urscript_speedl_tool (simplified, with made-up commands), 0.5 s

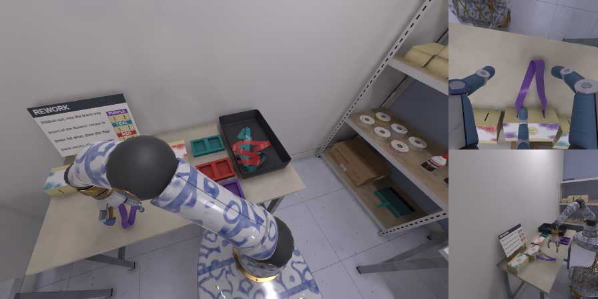R -377 645 226, 0 100 -1, -100 0 8, 105, tips 0 -61 146, 52 30 146, -52 30 146. Base. Camera 775, 0 78 62, 100 0 0

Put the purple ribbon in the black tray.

speedl(in_tool([0.047, 0.061, 0.001, 0.00, 0.01, 0.05]), a=5)
rq_move(67)
set_thumb([0.000, 0.000, 0.000])
set_index([0.000, 0.000, 0.000])
set_middle([0.000, 0.000, 0.000])
set_base([0.000, 0.000, 0.000])
